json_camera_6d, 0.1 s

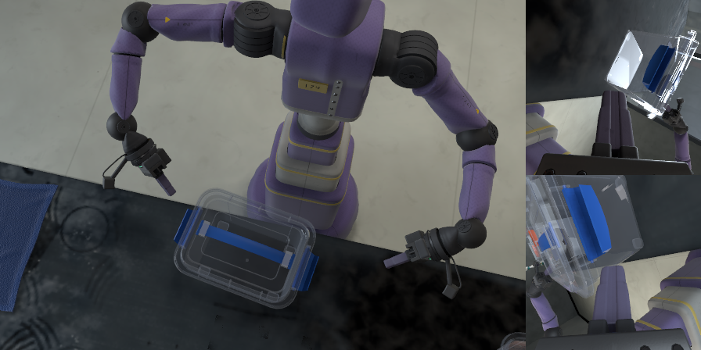R -211 34 1216, 52 78 34, -48 -7 88, 0. L 279 192 1172, -80 41 43, -53 -17 -83, 0. Camera 1288, 0 -38 -93
{"right": {"position": [-0.211, 0.034, 1.216], "rotation": [-0.709, 0.617, -0.341, -0.479, -0.068, 0.875], "gripper": 0.000}, "left": {"position": [0.279, 0.192, 1.172], "rotation": [0.271, 0.895, -0.355, -0.532, -0.168, -0.830], "gripper": 0.000}}

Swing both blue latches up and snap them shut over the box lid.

{"right": {"position": [-0.211, 0.036, 1.222], "rotation": [-0.723, 0.605, -0.334, -0.458, -0.057, 0.887], "gripper": 0.000}, "left": {"position": [0.267, 0.193, 1.177], "rotation": [0.261, 0.896, -0.359, -0.529, -0.179, -0.830], "gripper": 0.000}}
